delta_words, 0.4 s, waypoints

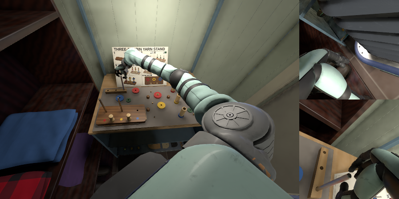R -177 461 564, 0 100 0, -91 0 42, 14, tips 14 21 91, 14 58 92, 5 37 62. L -211 968 -209, 4 96 -28, 13 -28 -95, 81, tips 13 10 103, 18 -89 104, 3 -90 105. Base. Head -36 48. Camera 1434, 3 77 63, 100 -4 0

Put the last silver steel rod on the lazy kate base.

R left 1 down 11 tipaway 0 close 1t500501500i499500499m500500500 L right 0t500500500 B500500500
